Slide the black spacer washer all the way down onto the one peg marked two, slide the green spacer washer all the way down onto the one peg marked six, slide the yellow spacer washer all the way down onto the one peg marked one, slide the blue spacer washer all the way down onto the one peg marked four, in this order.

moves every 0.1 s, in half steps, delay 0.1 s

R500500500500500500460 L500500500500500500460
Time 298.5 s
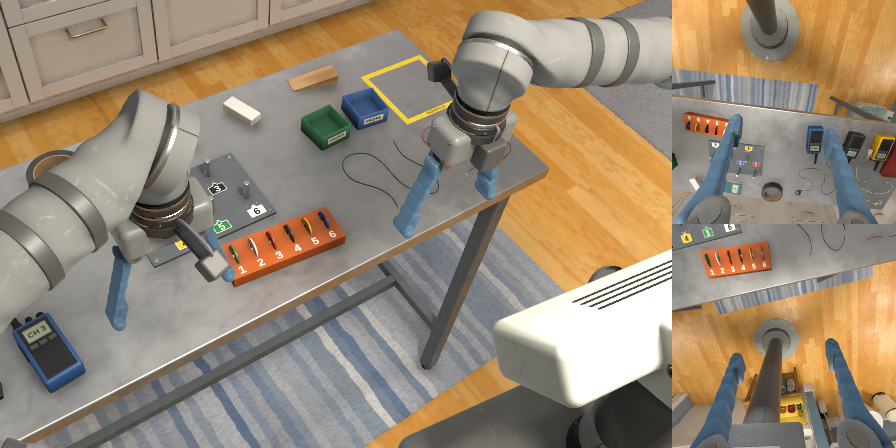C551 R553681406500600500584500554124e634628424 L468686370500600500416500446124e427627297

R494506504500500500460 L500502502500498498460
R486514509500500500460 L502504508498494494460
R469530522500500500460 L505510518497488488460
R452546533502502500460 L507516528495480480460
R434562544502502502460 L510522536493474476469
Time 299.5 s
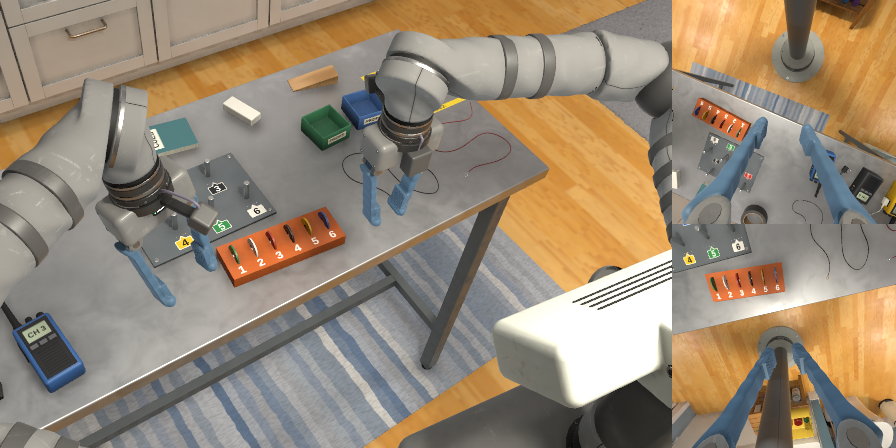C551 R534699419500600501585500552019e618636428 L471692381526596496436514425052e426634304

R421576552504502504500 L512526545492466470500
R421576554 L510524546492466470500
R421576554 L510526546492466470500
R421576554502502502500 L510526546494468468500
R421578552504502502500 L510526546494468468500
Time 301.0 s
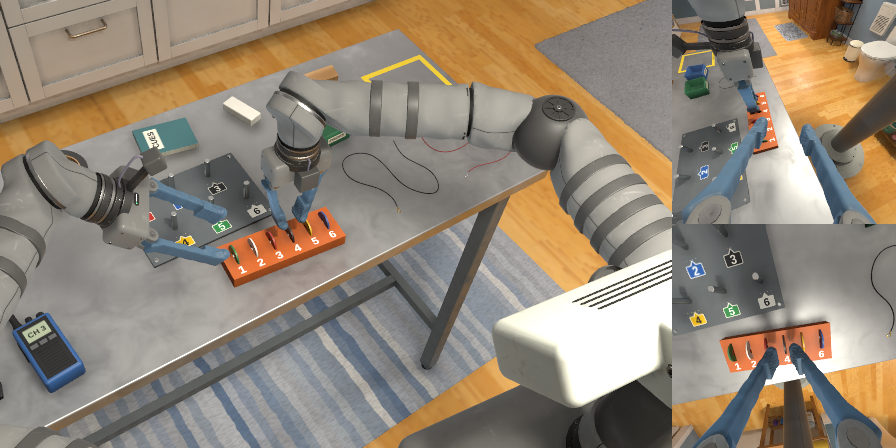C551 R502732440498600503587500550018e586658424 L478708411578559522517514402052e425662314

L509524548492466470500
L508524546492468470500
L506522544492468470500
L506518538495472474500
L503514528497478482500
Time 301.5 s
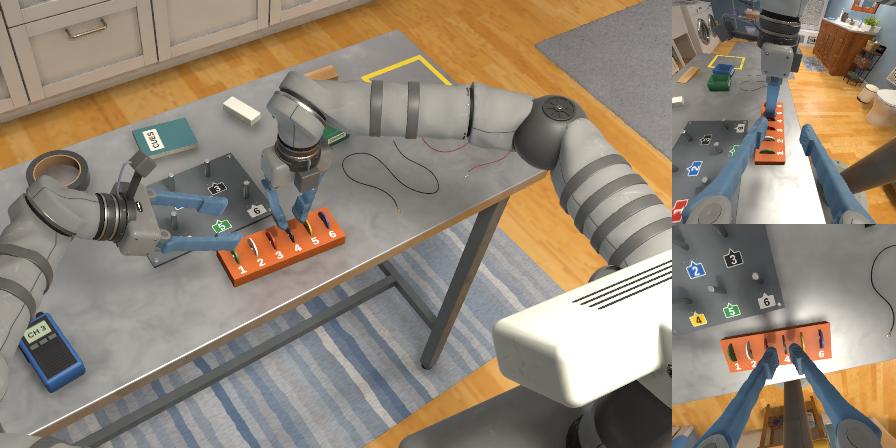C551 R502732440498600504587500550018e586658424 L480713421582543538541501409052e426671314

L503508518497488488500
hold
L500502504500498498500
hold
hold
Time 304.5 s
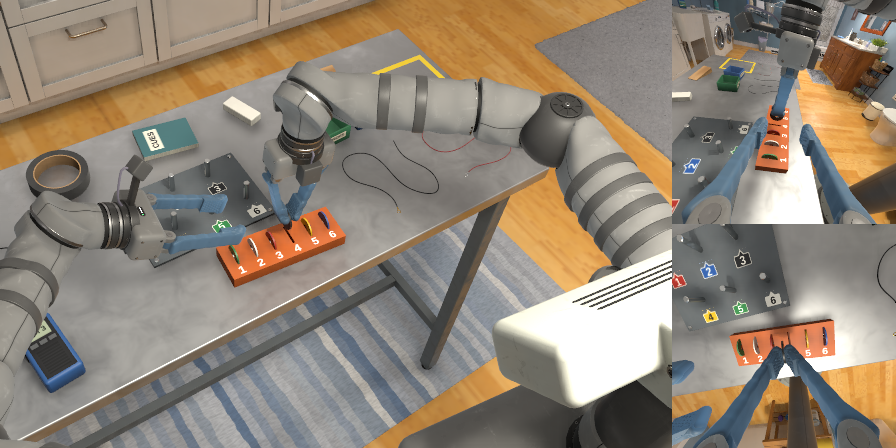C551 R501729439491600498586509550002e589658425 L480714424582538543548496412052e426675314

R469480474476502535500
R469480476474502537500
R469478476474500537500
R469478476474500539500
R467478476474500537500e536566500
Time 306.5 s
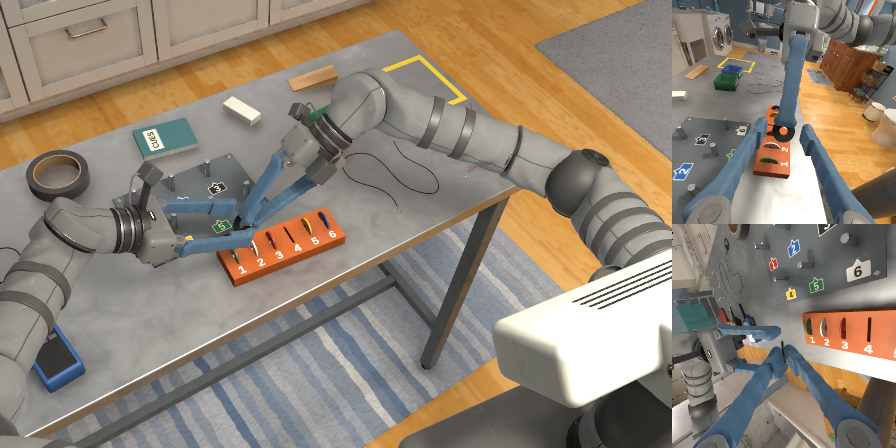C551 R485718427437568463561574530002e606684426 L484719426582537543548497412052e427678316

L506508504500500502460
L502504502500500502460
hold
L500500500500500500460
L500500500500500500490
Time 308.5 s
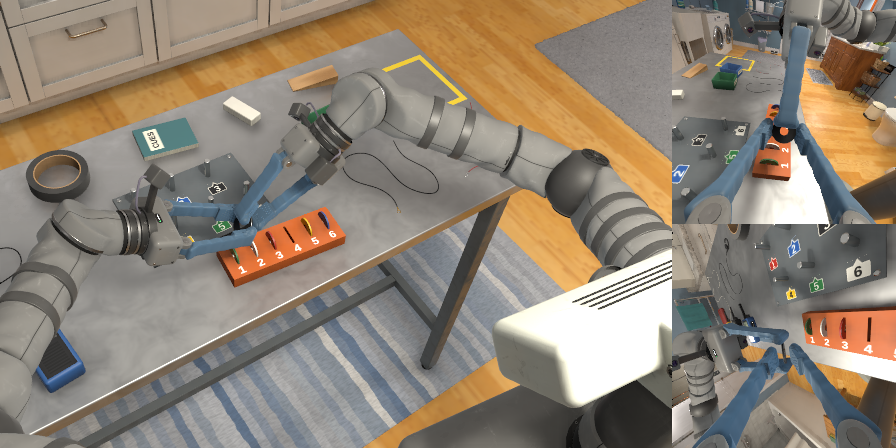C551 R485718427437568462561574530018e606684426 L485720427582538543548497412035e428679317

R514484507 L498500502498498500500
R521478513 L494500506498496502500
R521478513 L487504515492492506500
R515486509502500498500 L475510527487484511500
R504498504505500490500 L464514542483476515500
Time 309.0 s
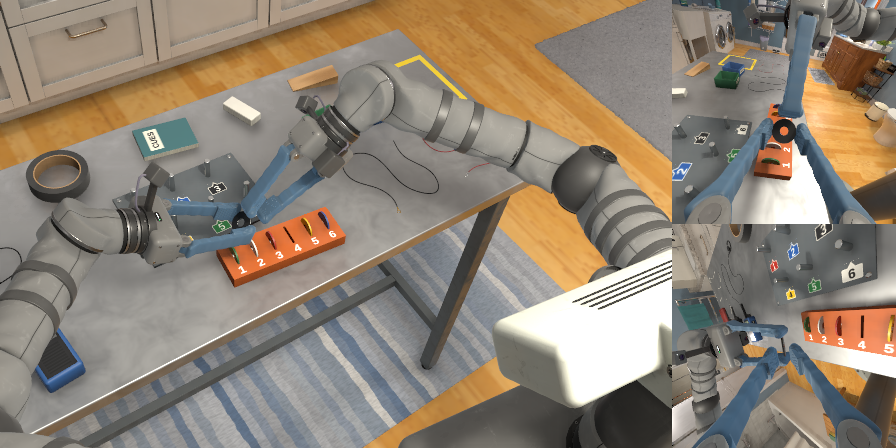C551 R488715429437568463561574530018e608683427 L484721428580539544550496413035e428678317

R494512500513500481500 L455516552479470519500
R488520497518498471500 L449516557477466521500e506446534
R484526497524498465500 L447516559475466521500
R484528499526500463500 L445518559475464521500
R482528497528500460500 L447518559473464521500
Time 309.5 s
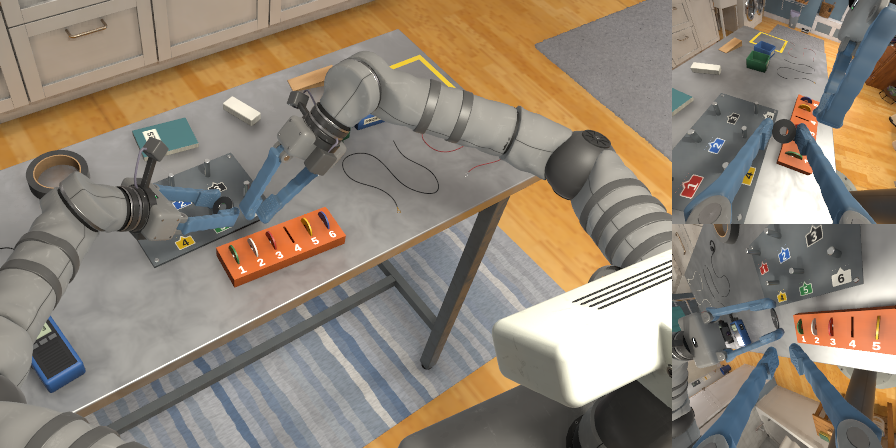C551 R488717429445577468568563536018e602675428 L476724437567554551565491425035e429669323

R484530497528500460500 L447518557475464523500
R482528497528500460500 L447516557475466523500
R484530497528500460500 L445516557475466523500
R482530497528500460500 L445516557473464523500
R484532497526498463500 L445518557473464523500
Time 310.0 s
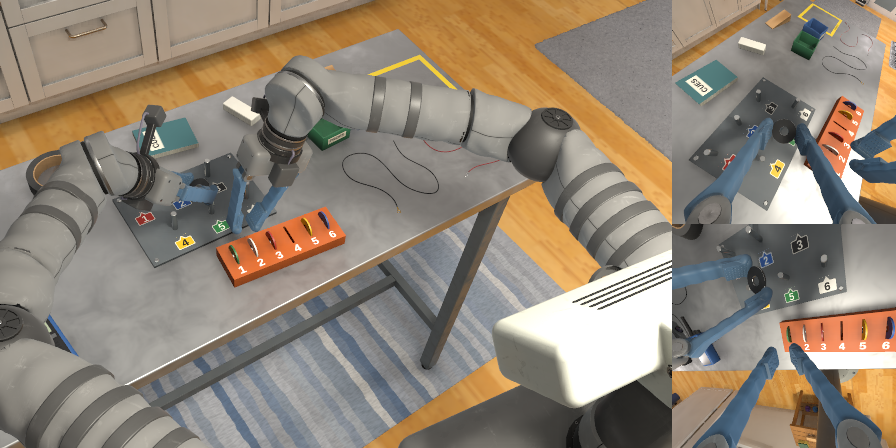C551 R484724428474595486583530546018e583663423 L464728451541574553585491448035e435658336

R486536499524498467500 L447520555475464523500
R490536499521500473500 L449524553477468521500
R492528500515500483500 L456528546479472519500
R496518500508500492500 L468528536485478515500
L481522521491486511500
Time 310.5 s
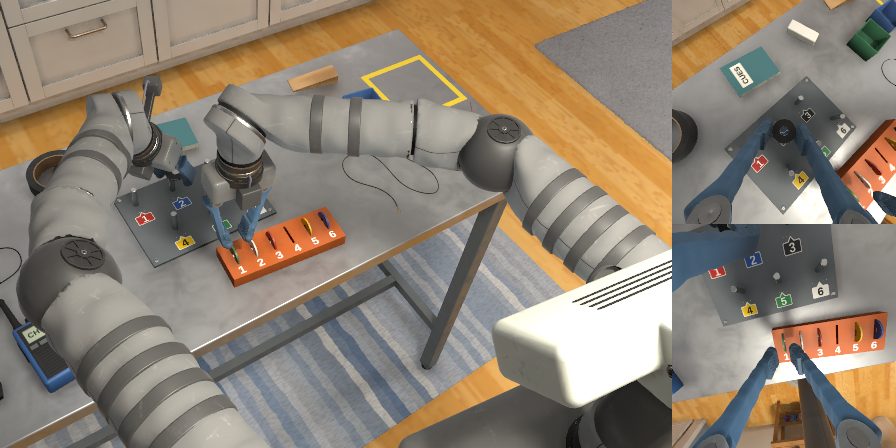C551 R481731428495600501587503550018e565658412 L453732461518587546595496469035e450654353

L493516510
L496508502
hold
hold
hold
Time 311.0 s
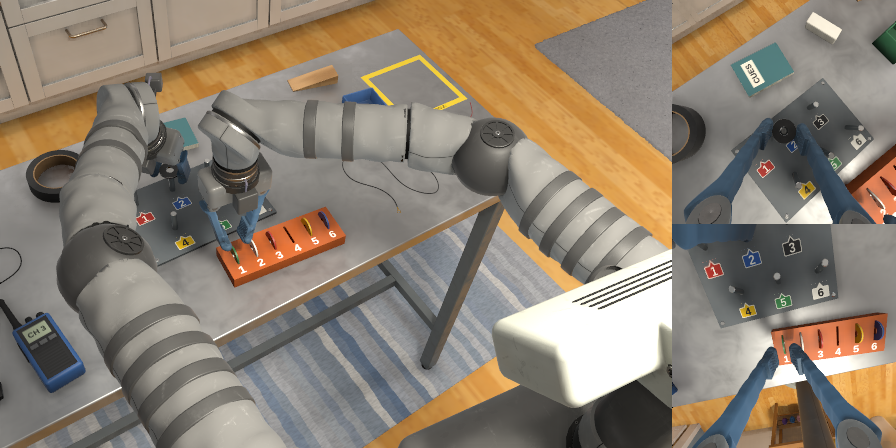C551 R481732428498600503587500550018e564658411 L450736465509590542597500477035e455656358

hold
L502502500
L502504500
L502506500
L500508500
L500512500
L500514500
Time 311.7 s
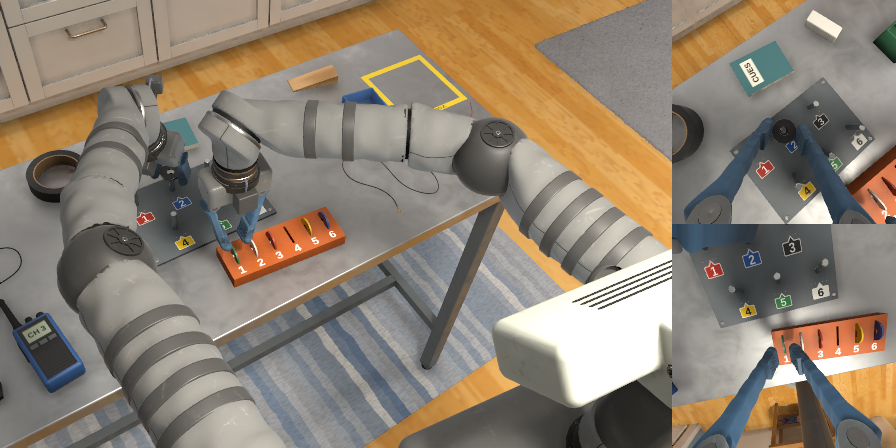C551 R481732428498600503587500550018e564659411 L450737465510590542597500477035e455657358

R500504500 L500516500
R498516498500500498500 L500520500
R498530498 L500524500
R498540498 L500526500
R500542502 L500524500
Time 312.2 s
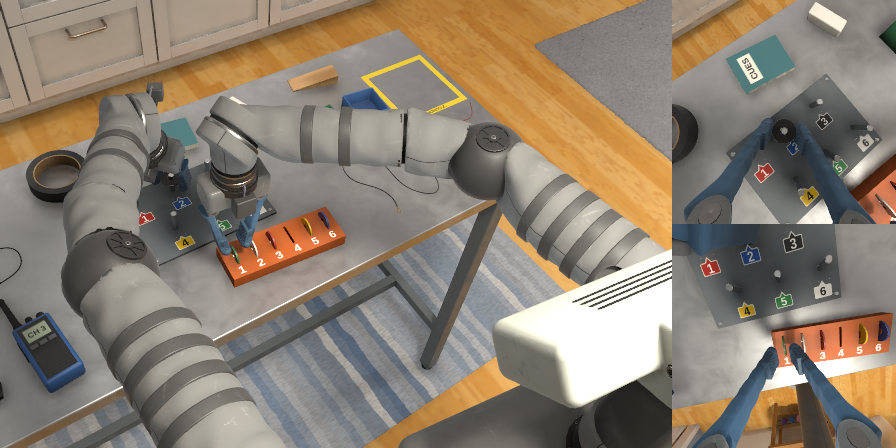C551 R480736427499600503587500550018e563660411 L450741465510590542597500477035e456659358

R500534502 L500520500
R500522500500500500482 L500514500500498500517
R500510500
hold
R500502500
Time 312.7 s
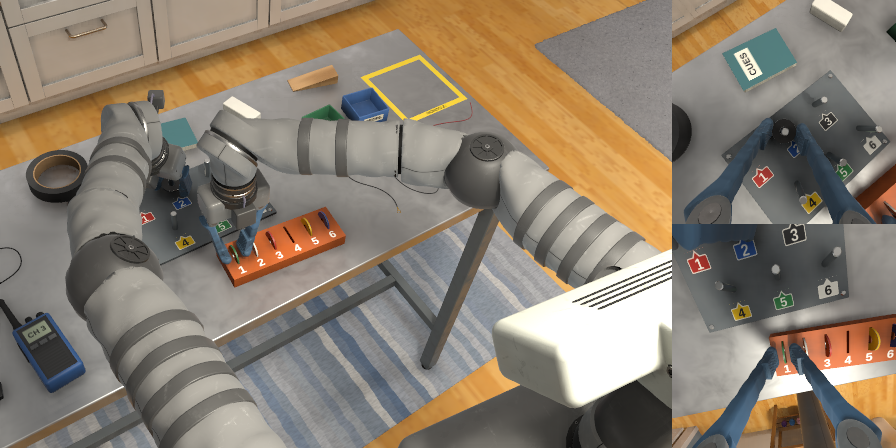C551 R480741428499600503587500550018e562664410 L450744465509590542598500478035e456662359

hold
hold
hold
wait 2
R500492500 L500492500
R500480500 L500480500
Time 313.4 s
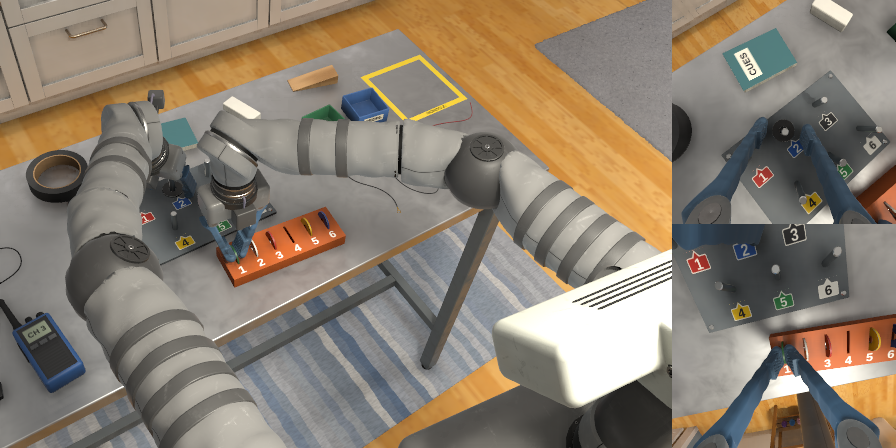C551 R480741428499600503587500550002e563664410 L450744465509590542598500478052e456662359

R500458500 L500460500
R500444500 L502444498502502500500
R500446500 L507440490504506496500
R500458500 L515442479508512492500e460456462
R500474500498500504500 L526454465513520487500
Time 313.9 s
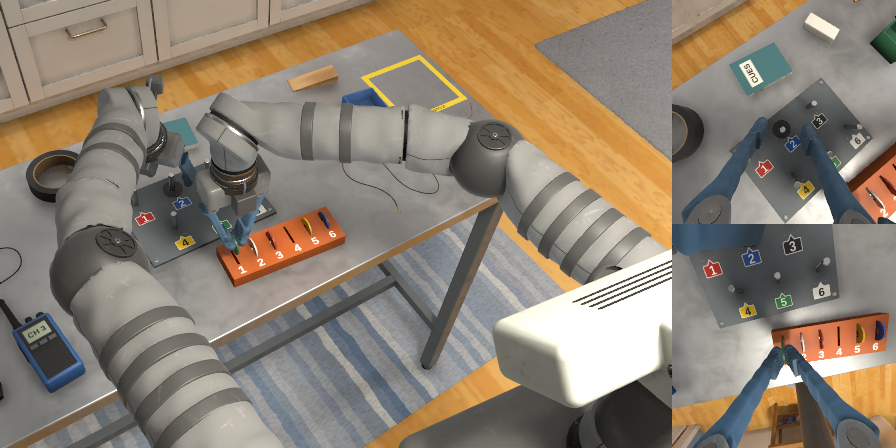C551 R480733428498600503587500550002e563659411 L450736465510590543597500477052e454656357

R502484500494500508500e527506521 L537464452519528483500
R506486500487502519500e552518539 L543470444523532479500
R506486498479502527500 L547472441525534479500
R508482500476502533500 L547474439527536477500
R510480497474500537500 L549474439527536477500
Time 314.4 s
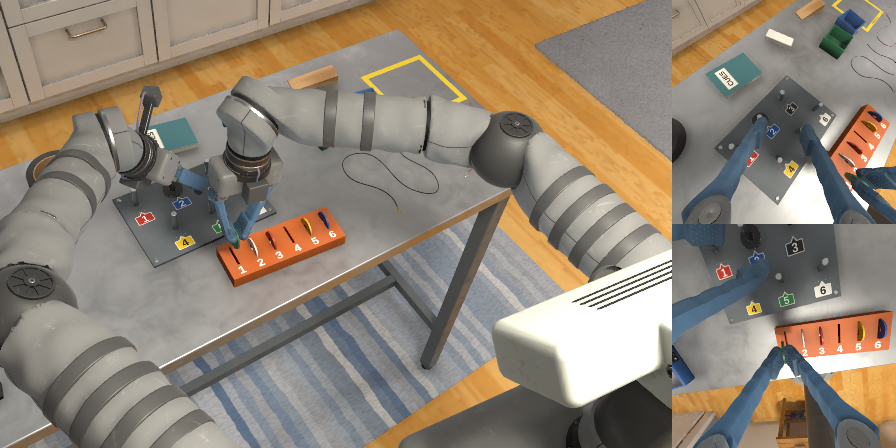C551 R481729427489599497587511549002e570659416 L458728455529581551591494459052e440653341

R510478497472500540500 L545474438525536477500
R510476499472500540500 L545472440525536479500
R510476499472500540500 L545472438525536479500
R510476499472500540500 L545472438527534477500
R510476499474502539500 L545472438525534477500
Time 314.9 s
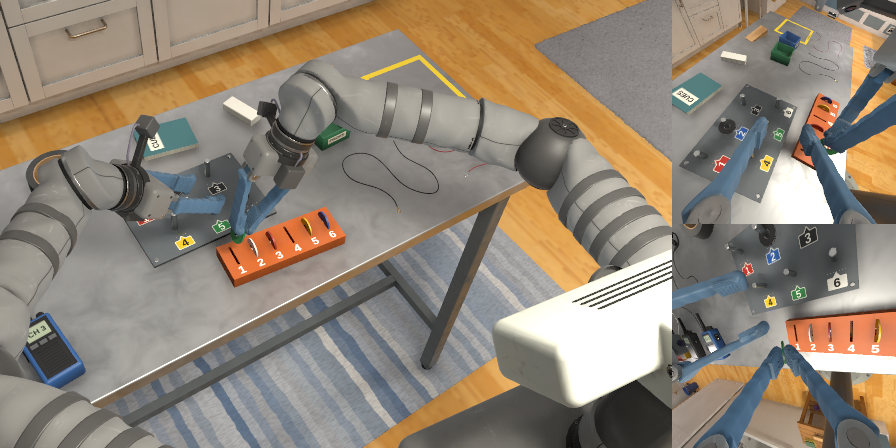C551 R483724427462590479579543543002e590669425 L468722442554565554576491435052e429662325

R510476499474502539500 L545474438525534477500
R510480499476500535500 L545474440525536479500
R508484500480500529500 L541476442523534479500
R504488500487500519500 L534480454519526483500
R502494500493500510500 L522486467513518487500
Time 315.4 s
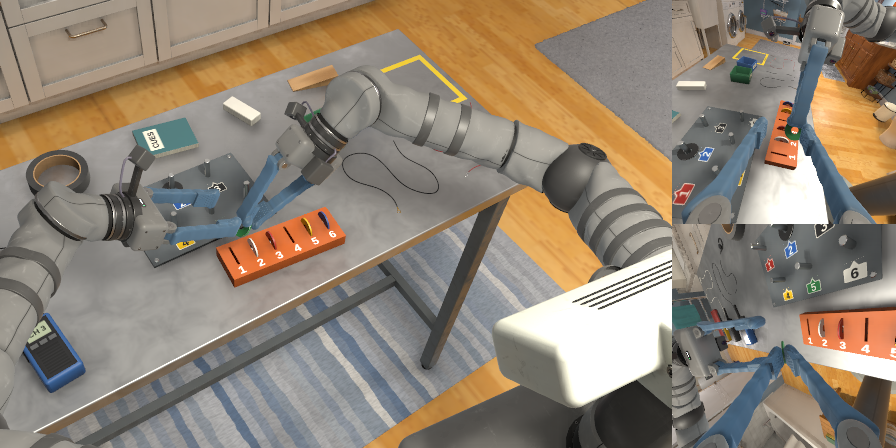C551 R485719427439570464563571532002e604682427 L478716427577544546554495416052e426672315

L511492481
R500500500
hold
hold
L508512506e503500510
L517522509500500498500e505506514
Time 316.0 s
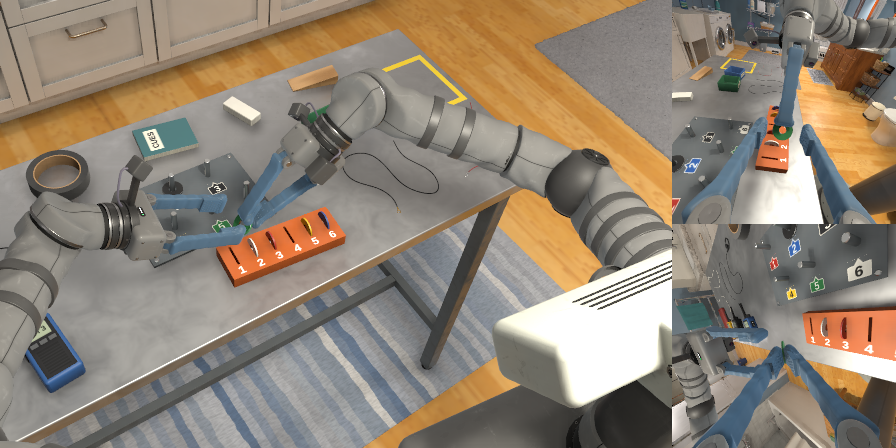C551 R485718427437567462560574530002e606684427 L480714424581538544549497413052e426675313

L523530513
L523530513
L519524509
L514516505500500500460
L506508502500500502460
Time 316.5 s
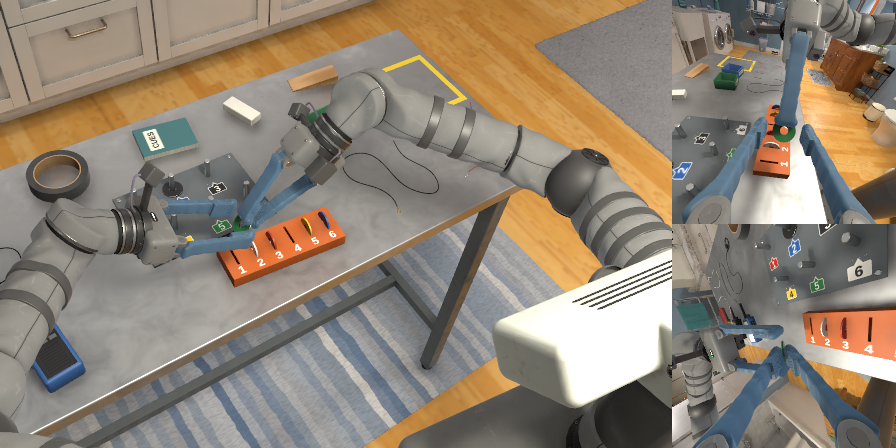C551 R485718427437568462560574530002e606684427 L484720426582538544548496413052e427677316

L502504500500500502460
hold
L500500500
hold
hold
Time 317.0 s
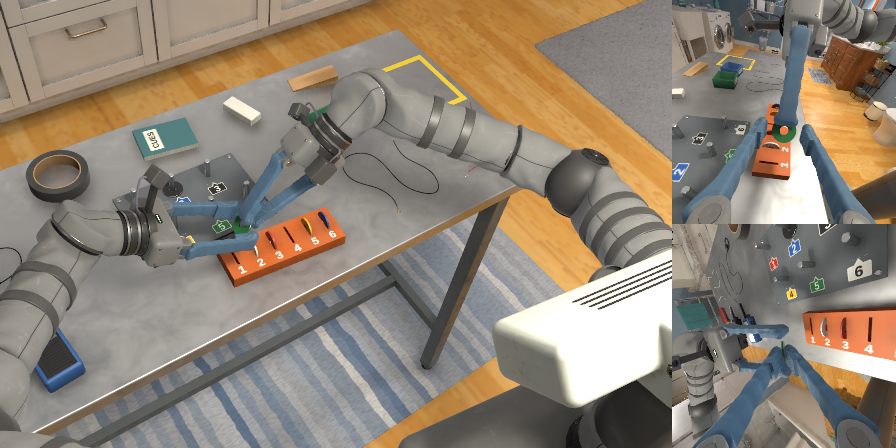C551 R485718427437567462560574530002e606684427 L485721427581538544548497413052e428677317

L500500500500500500464
hold
hold
hold
R500500500500500500512
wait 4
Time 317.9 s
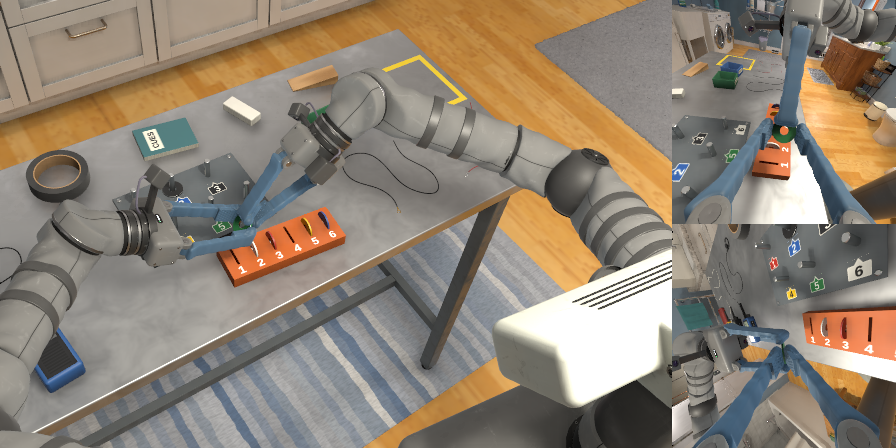C551 R485718427437567462560574530006e606684427 L485721427581538544549497413035e428677317

hold
R504498502
R508492504
R517486509502500498500 L500500504498500502500
R525480515504500496500 L500502508496500504500
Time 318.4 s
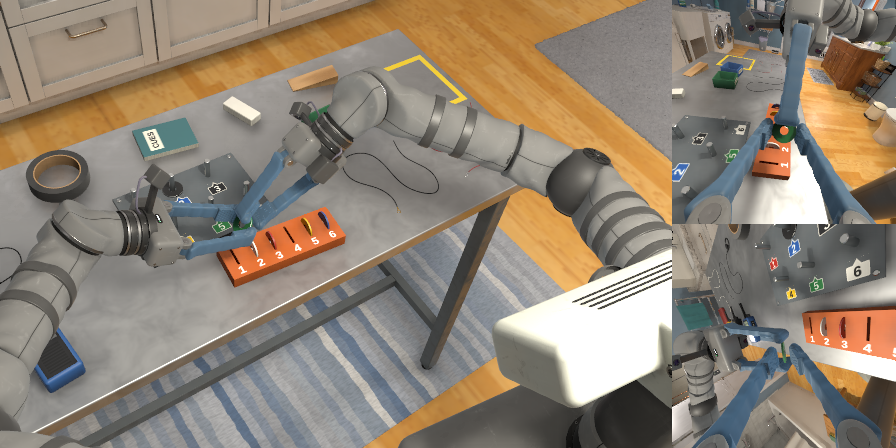C551 R486718427437568462560574530018e606684427 L485721427581538544549497413035e428677317

R531486522507500490500 L499506522493498510500
R535498524513500481500 L498514540487494519500
R537514526518500471500 L497520558484492529500
R540522530524500465500 L496524572480488535500
R542528530526498461500 L496524578476488539500
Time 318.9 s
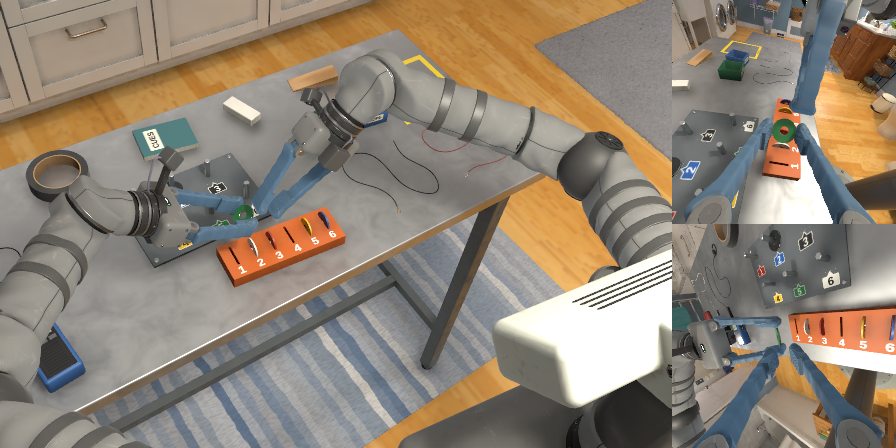C551 R493717432446578468569563536018e608677429 L485723434575551542551496414035e430673323

R542530532526498461500 L494524580476486541500
R542530532526500461500 L494524580474486541500
R542528532528500458500 L494524580476486541500
R542528530528500458500 L494528580476488541500
R542530530528500458500 L494532578476488541500
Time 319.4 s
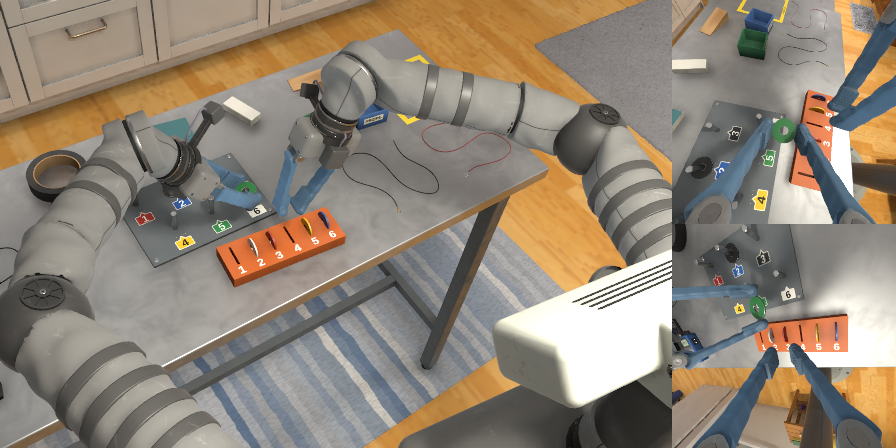C551 R502723439471595485583532546018e603665429 L484729451553577536560496420035e441661344

R540534530526500463500 L494534568480488535500
R535538526524498467500 L497532552486490529500
R525536519519498473500 L496526532491494519500
R515526511511500483500 L499518516
R508516506506500492500
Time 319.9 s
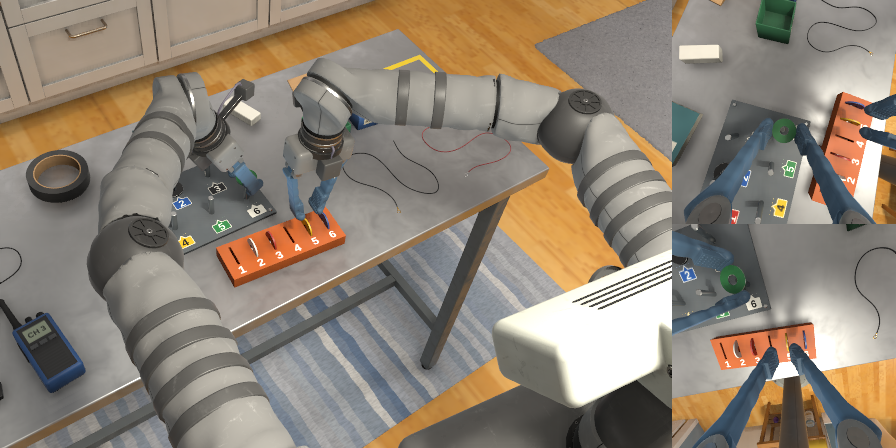C551 R509731444496600502587503550018e594657427 L483735463533590528566500425035e462658363

hold
hold
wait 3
L500502498
L500504498
L500506498
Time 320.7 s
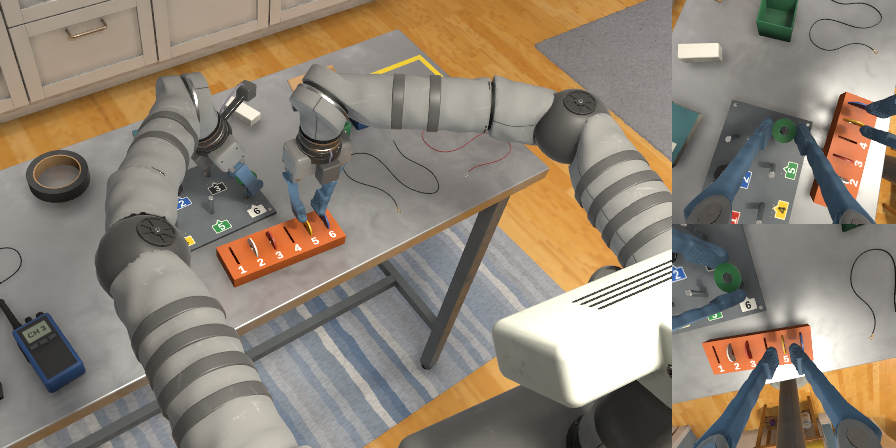C551 R510732445498600503587500550018e593657427 L483736464532590528566500425035e463659364

L500508500
L500510500
L500512500
R500504500 L500516500
R498516500 L500520500
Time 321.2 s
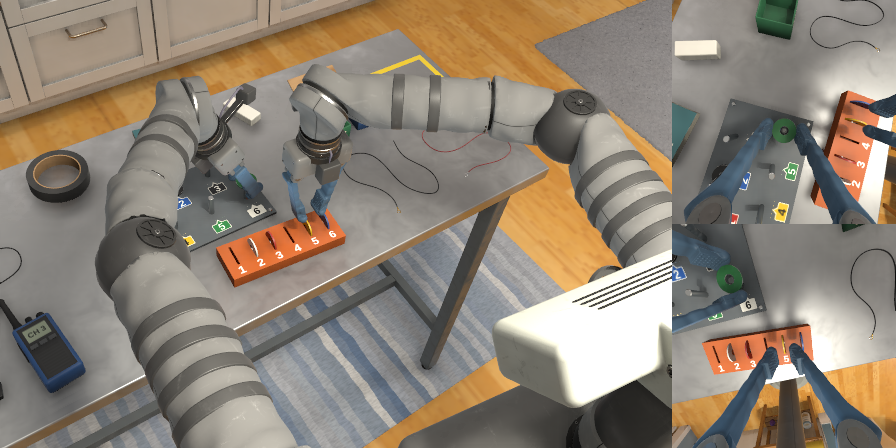C551 R510732445498600503587500550018e593657427 L483738463532590528566500425035e463660364

R498530500e494526498 L500524500
R498540500 L500524500
R500542500 L500524500
R500534500500500500500 L500520500
R500524500500500500482 L500514500500500500517
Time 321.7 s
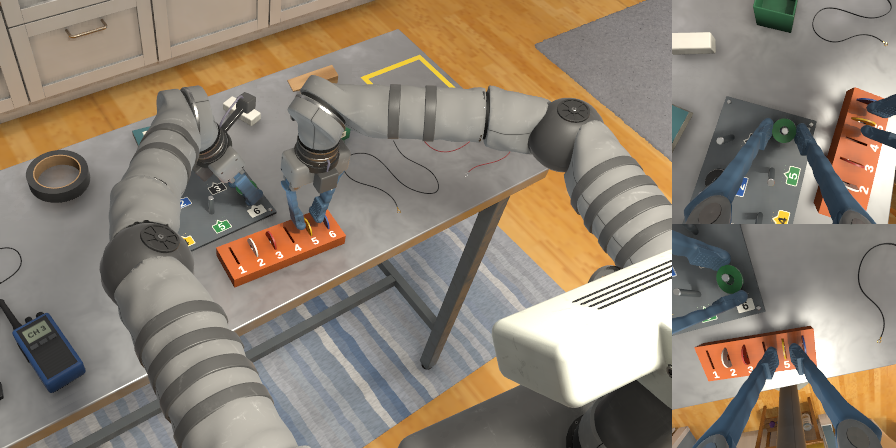C551 R510738445498600503587500550018e592662427 L483743463532590528566500424035e464663364

hold
hold
hold
hold
hold
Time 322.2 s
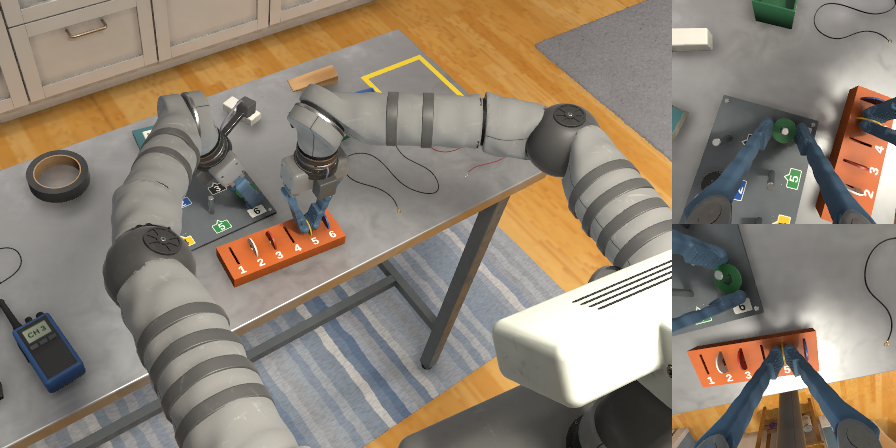C551 R510741445498600503587500550003e592663426 L483744463532590528566500424035e464664364

hold
hold
hold
hold
hold
R500492500 L500492500
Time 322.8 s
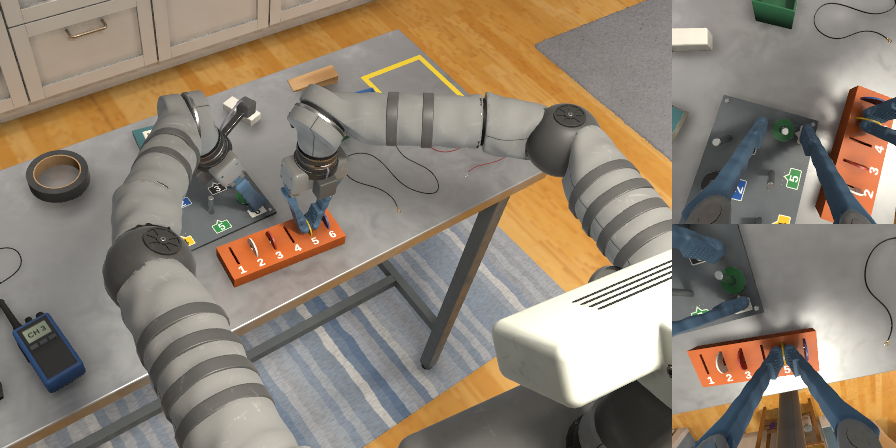C551 R510741445498600503587500550002e592663426 L483744463532590528566500424052e464664364

R500482500 L500482500
R500462500 L500464500
R500448498 L500450498502500500500
R496444498498500502500 L499440490504502496500
R492452494494500506500 L499440478507504490500e452460467
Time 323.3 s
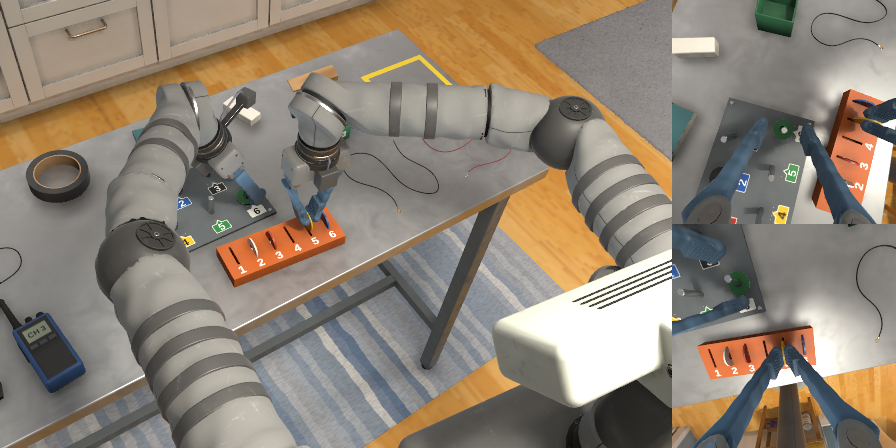C551 R510735444498600503587500550002e593660427 L483738463532590529566501425052e463661363

R481464487489500515500 L498448460511506479500
R473474479483502523500 L497456442516508471500
R462480472480502529500 L496462428520510467500
R458482468478500533500 L496462422522512463500
R454480468476500535500 L496462420522512463500
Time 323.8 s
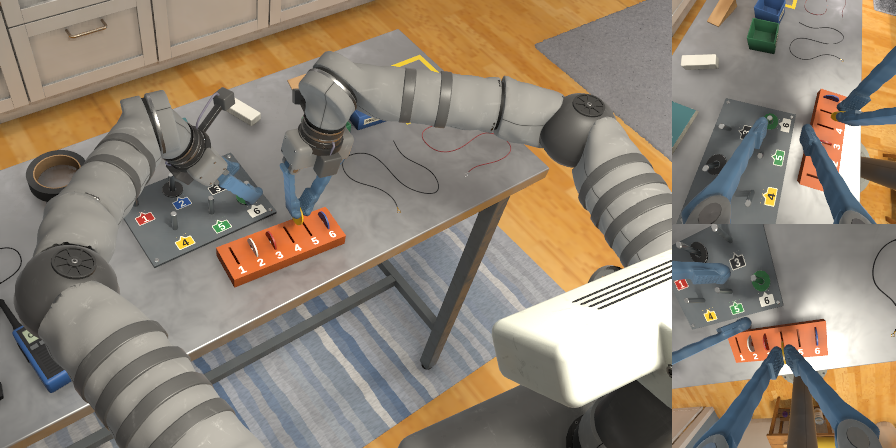C551 R504728441484598494586517548002e596660428 L482728453548580536562499421052e447656350

R454480468474500537500 L496462420522512461500
R454478466474502537500 L494462420522512461500
R454478466474502539500 L494464420524512461500
R454478466474502539500 L494464420524512463500
R456478468474500537500 L494466424522512465500
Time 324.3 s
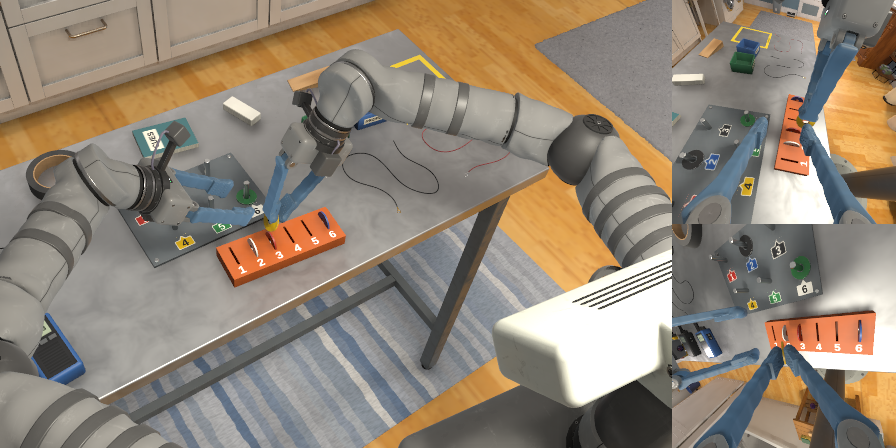C551 R495723433458588476577548542002e602670429 L481719436570557543554496416052e431665328

R458478470476500535500 L495470438518510469500
R460478472478500533500e511564489 L496478454513508477500
R469484480483502527500 L499488472507506486500
R479488485487502521500
hold
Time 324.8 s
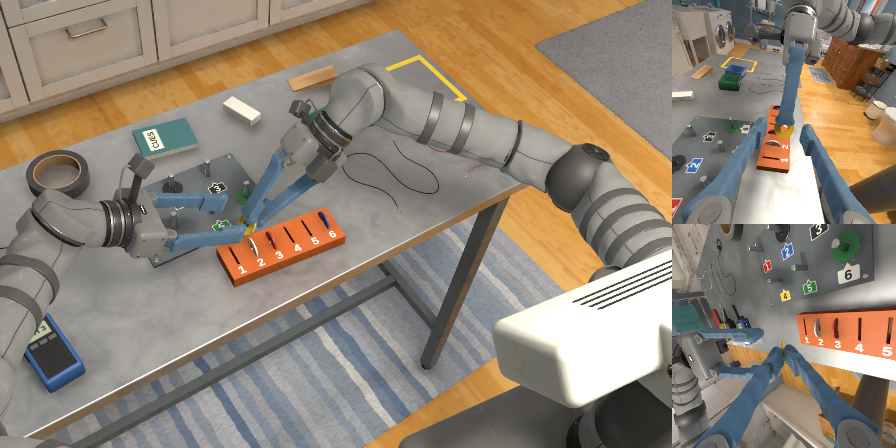C551 R486719428439571464563571532002e605682427 L480714424581539544548497413052e426673314

R496498496 L500500500
hold
hold
hold
L508510504500498498500
L518520505
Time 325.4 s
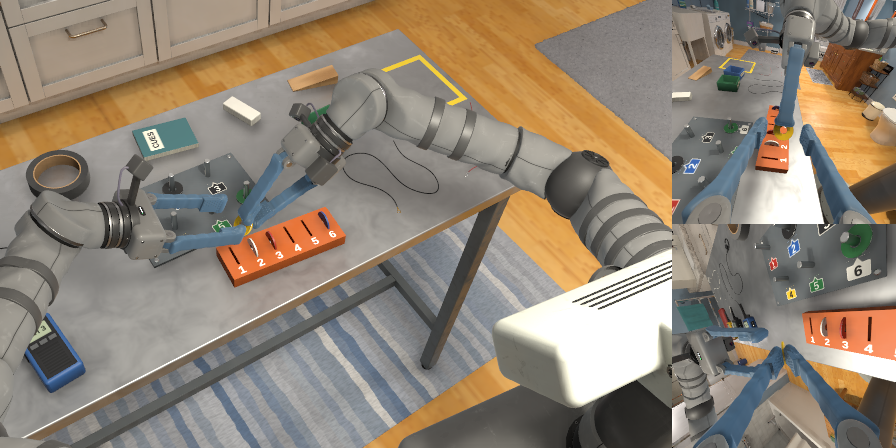C551 R485718427436567463561574530002e606685426 L480714424582538543548497412052e426674314

L524530509
L525528511
L519524509498500500500
L512516507498500500460
L506508504498500500460
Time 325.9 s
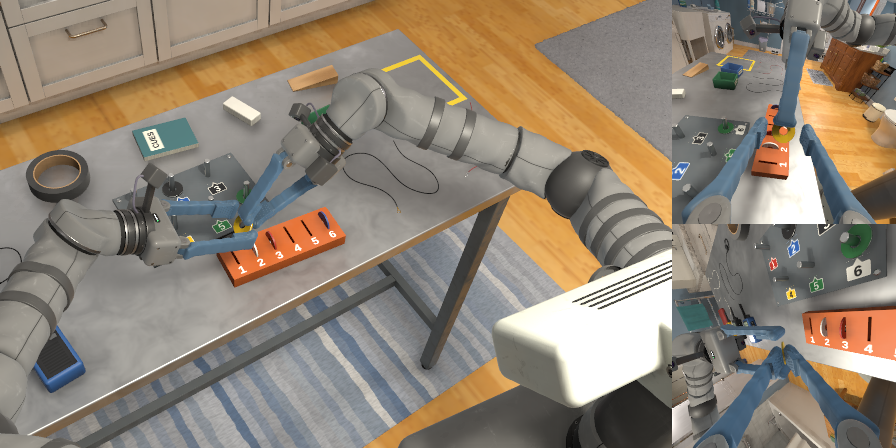C551 R485718427436568463561574530002e606685426 L485720426582538544549496413052e427677316

L502504502500500500460
hold
hold
L500500500500500500461
hold
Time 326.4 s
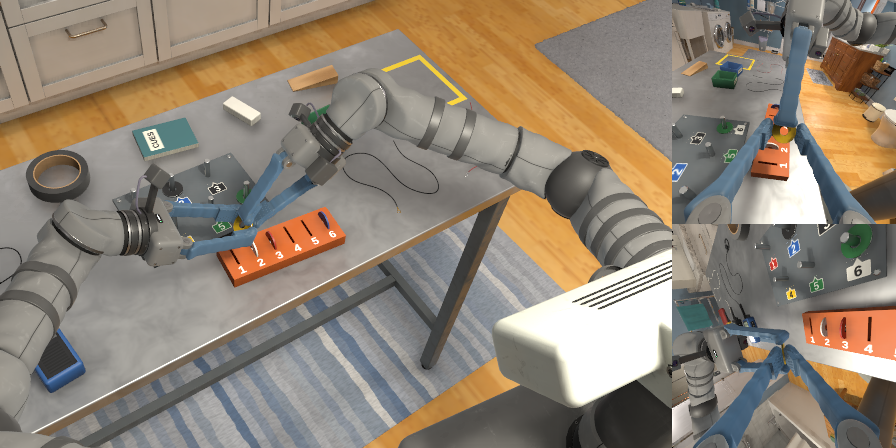C551 R485718427436568463561574530002e606685426 L485720426582538543549495413035e428677317

hold
hold
hold
R500500500500500500512
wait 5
R502496502
R506492504
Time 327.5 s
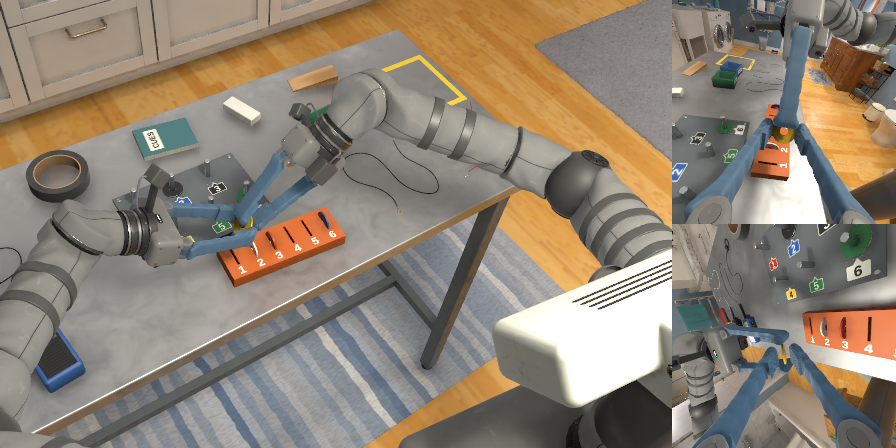C551 R485718427436568463561574530018e606685426 L485720426582538543549495413035e428677317

R515486509 L498500500
R523480513502498498500 L494500502498498502500e498488502
R531484520506498492500 L482504509494494506500
R537494524511500483500 L467506520489486511500
R542510530517500475500 L452512531485480515500
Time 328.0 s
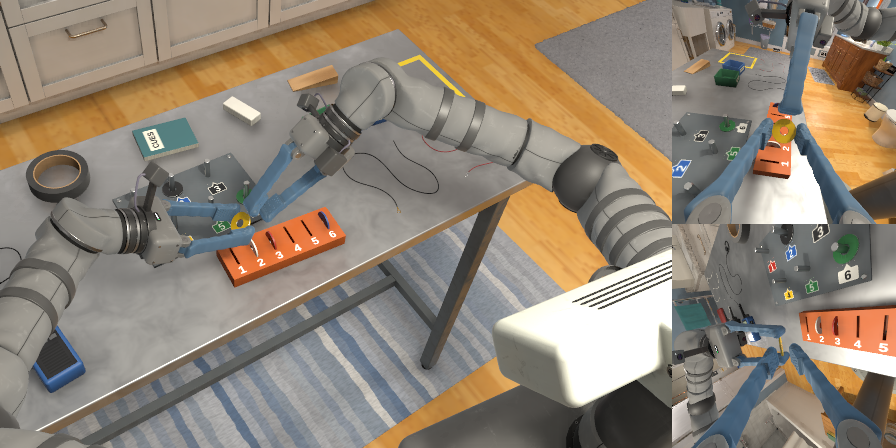C551 R490715430438570464562572532018e608682427 L484721427580540544550495414035e428676317

R548520531520500469500 L438516539481474519500
R550526535522498465500 L428518544477472523500
R552528535524498463500 L424518544475470523500
R552528537526498463500 L422518546475470523500
R552526537526500463500 L422518544475470523500
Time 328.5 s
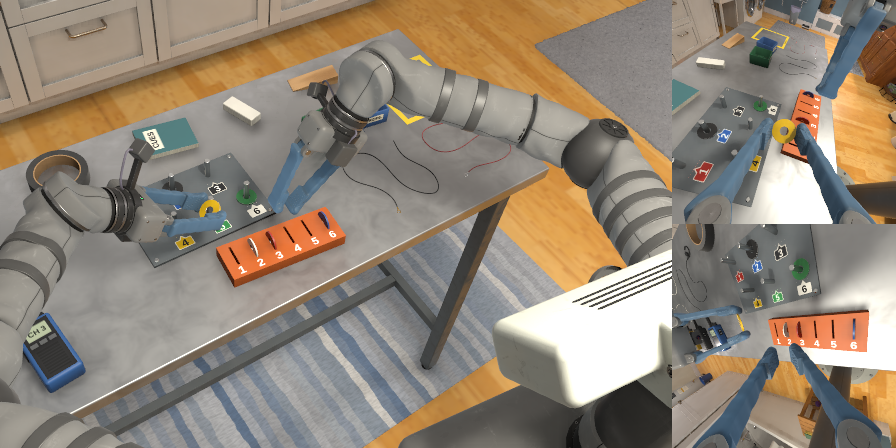C551 R500720437457587475576549542018e608672429 L470724436564558550567490426035e428668321

R552526537526500463500 L422518544475470525500
R552526537526500463500 L422518544475470525500
R552528535526500463500 L424518544475470525500e531452558
R552532535526500463500 L422518544475468525500e537456564
R546536532522500467500 L422518544477468525500e544464568
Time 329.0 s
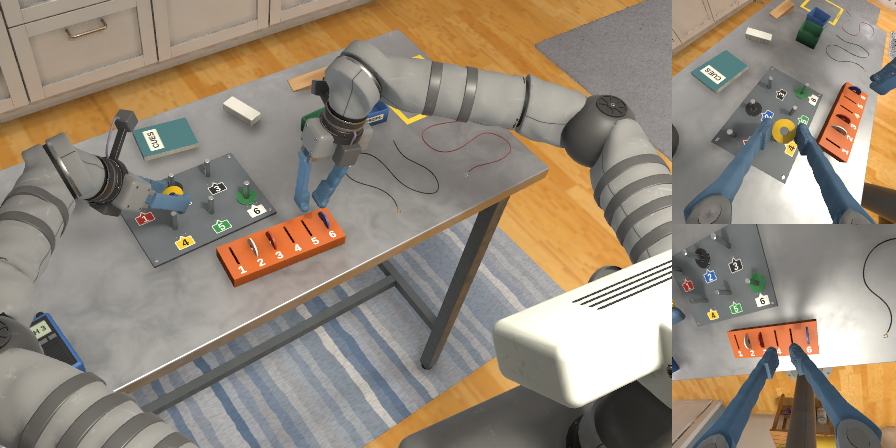C551 R511726444483598493586518548018e604661430 L453728446541576549583491444035e432659331

R535534524517500473500 L422522544477470525500e552476573
R523528517511500483500 L428526540477472523500
R513518509 L440530535481476521500
R504510504 L457528524485482515500
L475524513493488510500
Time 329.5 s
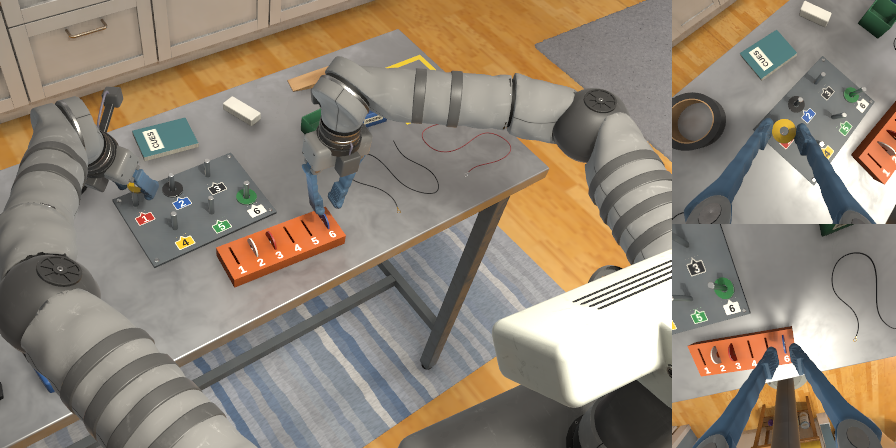C551 R518732449497600503587501549018e600658429 L438734454518589542593498464035e443655346

R500502500500498498500 L488514507496494504500
L496506502
hold
hold
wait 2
L502502500
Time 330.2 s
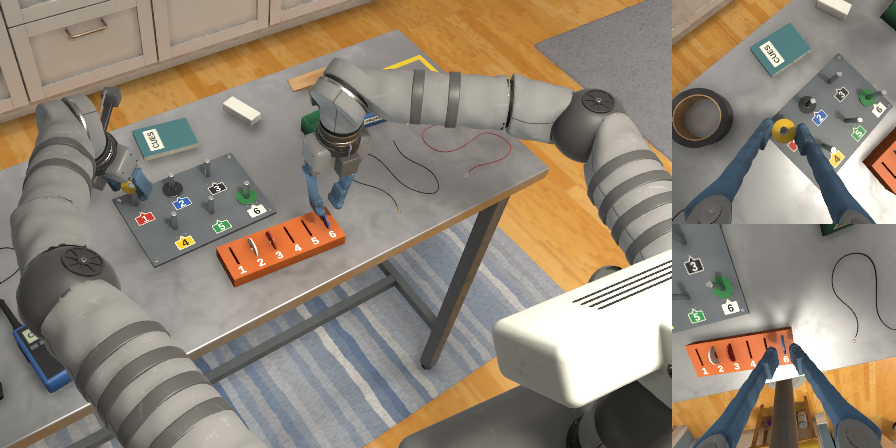C551 R518733449498600503587500550018e600658429 L435736455514590540594500467035e447657351

L502504500
L500506500
L500508500
L500510500
L502512500
R500502500 L500516500
